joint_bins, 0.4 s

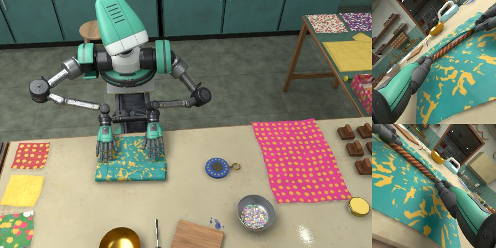R joints 103 50 -109 131 20 -76 98, 507 -102 840, 31 -1 -95, 95 0 31, 30, tips 55 104 74, 27 144 97, 4 153 102, -18 145 98, -40 122 85. L joints 44 43 -47 131 8 -84 59, 517 112 853, 30 0 -95, -95 0 -30, 30, tips 55 -104 74, 27 -144 97, 4 -153 102, -18 -145 98, -40 -123 85. Torso joints 177. Base. Camera 1607 158 2270, -66 8 -75, 10 99 1

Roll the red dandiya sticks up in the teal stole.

128 128 128 128 128 128 128 74 128 128 128 128 128 128 128 128 128 128 128 128 128 128 128 135 121 130 112 132 135 121 79 128 128 128 128 128 128 128 128 128 128 128 128 128 128 128 128 128 128 128
